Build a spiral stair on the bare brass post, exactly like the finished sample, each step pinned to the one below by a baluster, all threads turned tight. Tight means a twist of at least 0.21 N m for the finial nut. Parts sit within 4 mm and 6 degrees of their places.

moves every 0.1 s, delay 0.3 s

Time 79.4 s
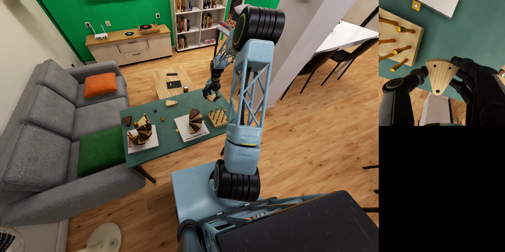C556 R540686452500600500438499578061t500457675i530529677m500542679r470529677e547538367

R471478474499543500500
R471478474500542500500
R472480475500541500500
R473481475500541500500
R473482475499540500500
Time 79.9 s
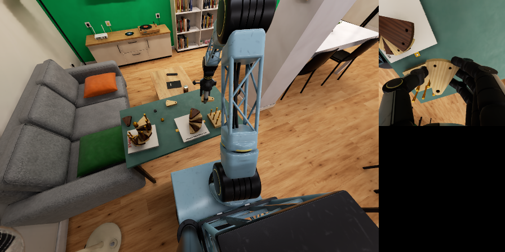C556 R525673438500600501512499599061t500457675i530529677m500542679r470529677e529525353

R472482475499540500500
R472484476499540500500
R473486476500540500500
R475488477500537500500
R480493482499529500500
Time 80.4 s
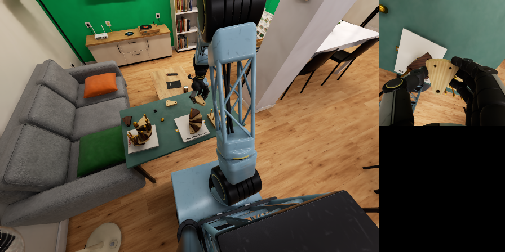C556 R511663425501600501576499565061t500457675i530529677m500542679r470529677e515517338

R487498488499519500500
R494501495499509500500
hold
hold
R500504501
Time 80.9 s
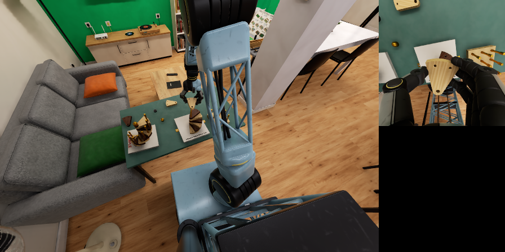C556 R500659414501600500599499513061t500457675i530529677m500542679r470529677e507514328

R500508501500500499500
R500511500
R500512500
R501512500
R501511500
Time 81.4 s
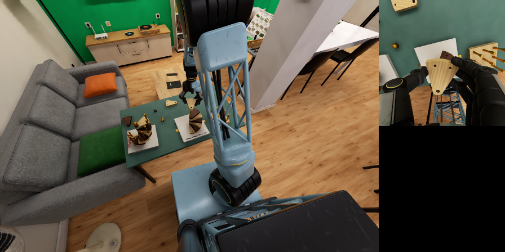C556 R499661414501600499599499510061t500457675i530529677m500542679r470529677e506515329

R500507500
hold
hold
hold
R500501500503499500500
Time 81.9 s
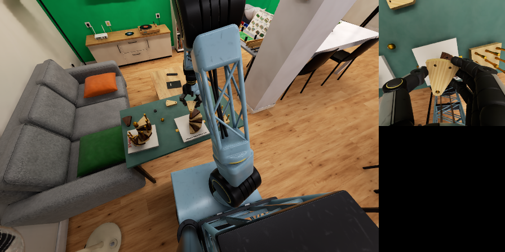C556 R500666414502600499599498510061t500457675i530529677m500542679r470529677e504517332

R500504499505499501500
R501512499
R501521500
R500527500
R500527500
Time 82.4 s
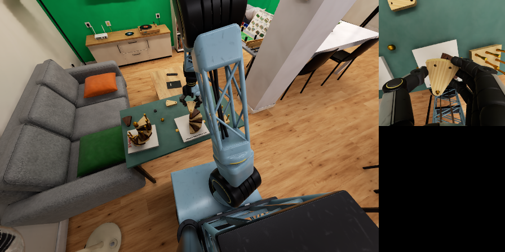C556 R499667414501600503599499511061t500457675i530529677m500542679r470529677e505516331

R500520500i500492498m500477495
R500513501
R500505500501500500500
hold
hold
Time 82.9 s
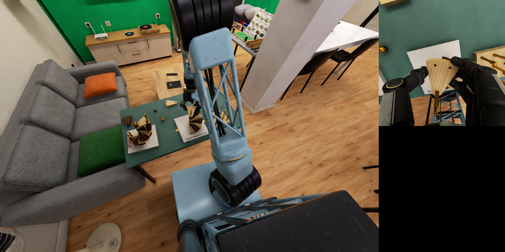C556 R500679414501600503599499511061t500457675i530529677m500542679r470528677e502521338

R500500501t500520496i500494499m500483497r500493499
Rt500507499i500498499m500494499r500498499
Rt500499500i500501500m500501500r500501500
hold
Rt500499500i500501500
Ri500501500m500499500r500501500
R500499500t500499500i500503500m500501500r500502500
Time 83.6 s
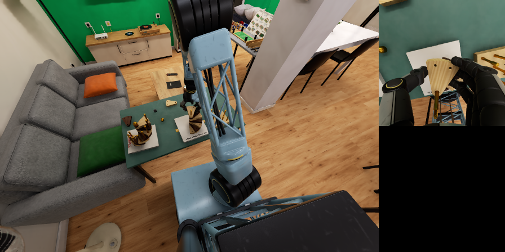C556 R500680414501600504599499511065t500456676i530530678m500544679r470530677e502521339

R500492500t500499500
R500485499t500499500m500501500
R500481499m500501500
R500484500i500503500m500499500r500504500
R500490501t500501500i500507500m500498499r500508500
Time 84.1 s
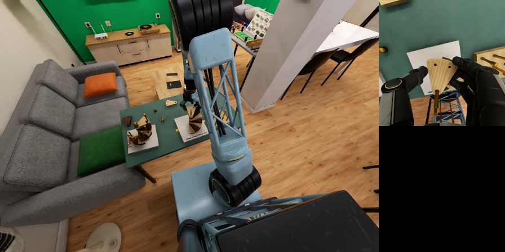C556 R500678414501600504599499511068t500454676i530533678m500545679r470532677e502521338

Rt500502500i500507500m500497499
Rt500503500i500506500m500497499r500506500
Rm500497500r500503501
R498500500t500499500i500504500m500501500r500504501
R491495500500499500500t500495500i500507500m500505500r500507500
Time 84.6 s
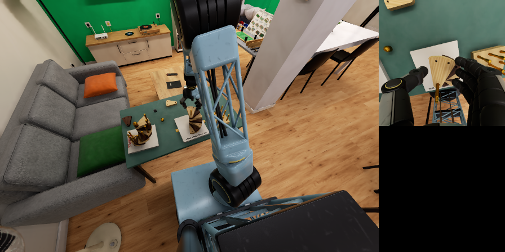C556 R500673414501600504599499511065t500455676i530539678m500543678r470539677e503518334

R480492500499498500500t500491500i500510500m500509500r500509500
R462494500499497500500t500488500i500511500m500511500r500511500
R448500500499495500500t500487500i500512500m500512500r500512500
R439504501500494500500t500488500i500511500m500511500r500511500
R438507501500494500500r500508500
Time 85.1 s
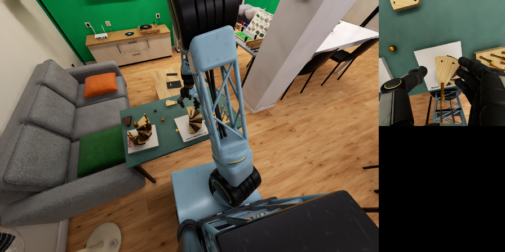C556 R494671414501600504599499513073t500451676i530548678m500548678r470547678e502518333

R438509500500494500500
R438511501499494501500
R438512500499494501500
R439513501500494501500
R438513501500494501500
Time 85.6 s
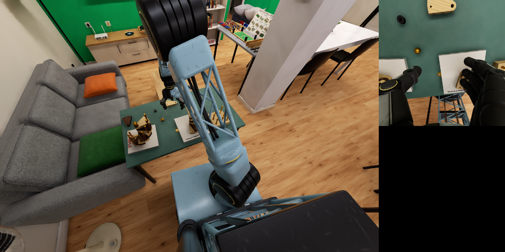C556 R463674414501600503597498523098t500438676i530560678m500560678r470560678e488524333

R438513501500494501500
R439514501500494500500
R439514500500494500500
R438515500500494501500
R439515501500494501500
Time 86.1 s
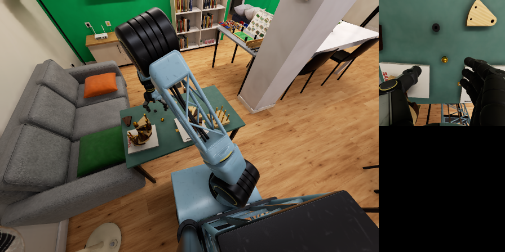C556 R430680414501600502594499534099t500438676i530560678m500560678r470560678e473535335

R440516501500494501500
R439516501500494501500
R439517501500494501500
R440518501500494501500
R441519501500495501500
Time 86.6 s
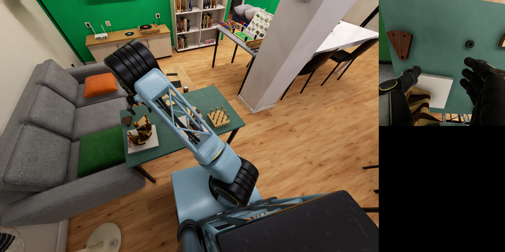C556 R399688414501600501590498544099t500438676i530560678m500560678r470560678e457552338

R445519501500495501500
R456517501500496501500
R471514501500497502500
R486507501
R496502501
